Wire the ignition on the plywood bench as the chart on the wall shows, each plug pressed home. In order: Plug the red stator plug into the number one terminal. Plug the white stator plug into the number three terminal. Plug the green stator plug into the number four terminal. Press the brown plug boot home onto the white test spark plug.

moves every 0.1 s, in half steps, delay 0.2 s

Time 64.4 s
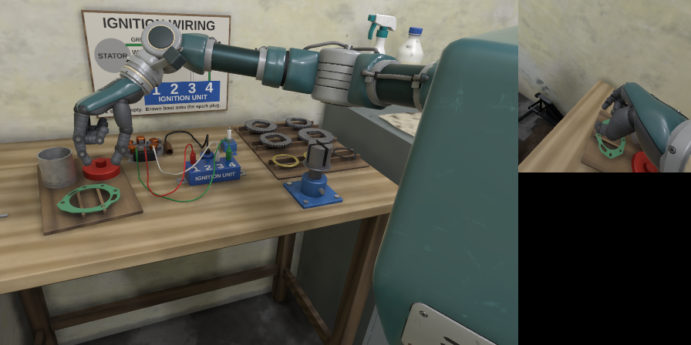C529 R443571385498594467417481448016t515525624i515569625m506543574r490540566l479539560e539538412

B546463459
B553466463
B556470480
R506482496 B555473487
B543473478
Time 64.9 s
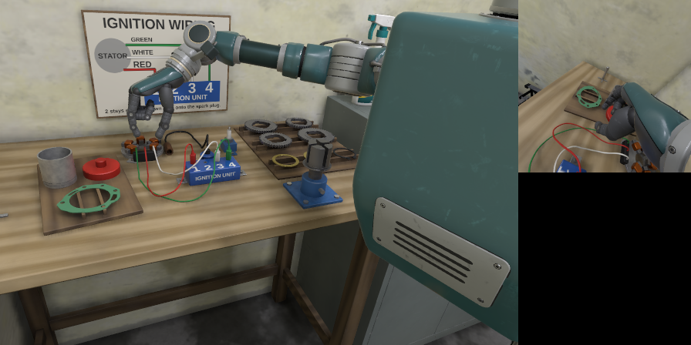C529 R447576430497594466411482458016t515525624i515569625m506543574r490540566l479539560e546539441

R529478485 B534474473
B525476476
B516481485
hold
hold
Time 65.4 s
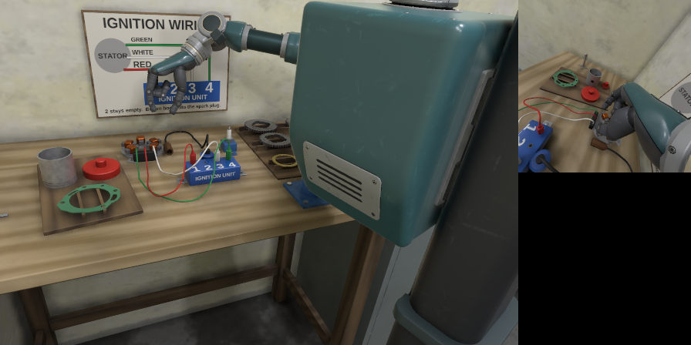C529 R453573456493594467409481464016t515525624i515569625m506543574r490540566l479539560e557538464

hold
hold
hold
R501502503
hold
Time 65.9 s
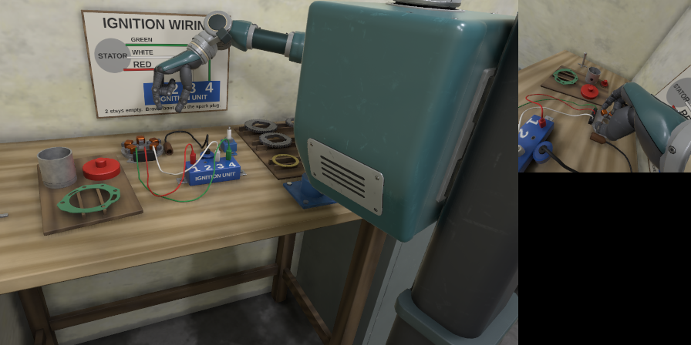C529 R454573456493594468409481464016t515525624i515569625m506543574r490540566l479539560e557538465

hold
R499500497
R499510502
R497526507
R490550515
